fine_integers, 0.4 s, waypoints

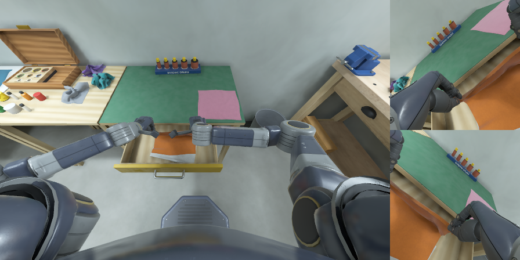R 475 7 838, 14 2 -99, 99 10 14, 0, tips 14 47 123, 23 45 124, 5 53 127, -10 43 56, -22 41 51. L 474 222 837, 13 -2 -99, -99 9 -13, 0, tips 12 -43 124, 23 -49 125, 5 -52 125, -10 -43 56, -22 -41 51. Base. Head 0 56. Camera 104 1 1400, 56 0 -83, 0 -100 0
47497,717,83784,20388,22667,1589,0,1414,4698,12298,2277,4500,12390,550,5290,12675,-999,4285,5598,-2169,4135,5078,47421,22206,83743,-20549,22549,-1543,0,1229,-4287,12420,2282,-4891,12527,458,-5171,12548,-1014,-4319,5589,-2182,-4147,5075,0,0,0,-11,9782

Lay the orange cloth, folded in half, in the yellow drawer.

42063,1100,79816,20276,22505,1749,0,1822,7088,11064,1854,3291,11819,485,3682,11740,-1014,4311,5584,-2132,4135,5073,41999,22761,79785,-20422,22428,-1733,7,1750,-6629,11335,2018,-3698,11962,528,-4065,11929,-1021,-4284,5580,-2109,-4066,5149,-1,-19,1,3,9780
